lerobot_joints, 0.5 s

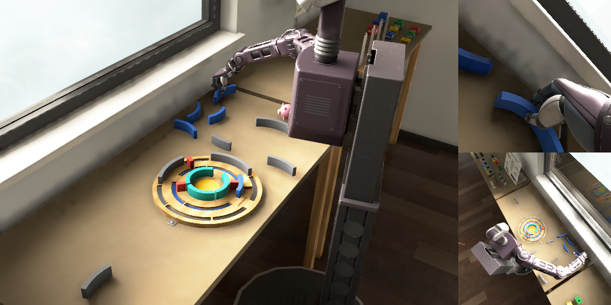R joints 57 69 -84 58 92 -26 2, 506 -532 839, 0 0 -100, 97 -24 0, 9, tips 12 29 105, 19 50 106, 5 50 105, -8 34 52, -16 30 49. Torso joints 697. Base. Camera -62 1299 1847, 22 -79 -56, -96 -29 3
{"j1.pos": 56.8, "j2.pos": 68.9, "j3.pos": -83.6, "j4.pos": 57.8, "j5.pos": 91.7, "j6.pos": -25.6, "j7.pos": 2.3, "grip.pos": 11, "thumb_x.pos": 12.3, "thumb_y.pos": 28.6, "thumb_z.pos": 104.5, "index_x.pos": 19.4, "index_y.pos": 50.1, "index_z.pos": 105.7, "middle_x.pos": 4.9, "middle_y.pos": 50.1, "middle_z.pos": 105.1, "ring_x.pos": -7.9, "ring_y.pos": 34.1, "ring_z.pos": 52.4, "little_x.pos": -15.8, "little_y.pos": 30.4, "little_z.pos": 49.0, "t1.pos": 697.1, "forward.pos": 0.0, "left.pos": 0.0, "turn_left.pos": 0.0}

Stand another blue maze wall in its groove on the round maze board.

{"j1.pos": 59.8, "j2.pos": 72.1, "j3.pos": -83.0, "j4.pos": 62.4, "j5.pos": 88.0, "j6.pos": -29.3, "j7.pos": 5.8, "grip.pos": 0, "thumb_x.pos": 14.2, "thumb_y.pos": 44.3, "thumb_z.pos": 99.1, "index_x.pos": 18.1, "index_y.pos": 41.7, "index_z.pos": 102.8, "middle_x.pos": 4.6, "middle_y.pos": 43.5, "middle_z.pos": 102.5, "ring_x.pos": -8.1, "ring_y.pos": 34.1, "ring_z.pos": 52.3, "little_x.pos": -15.3, "little_y.pos": 30.7, "little_z.pos": 49.0, "t1.pos": 697.1, "forward.pos": 0.0, "left.pos": 0.0, "turn_left.pos": 0.0}
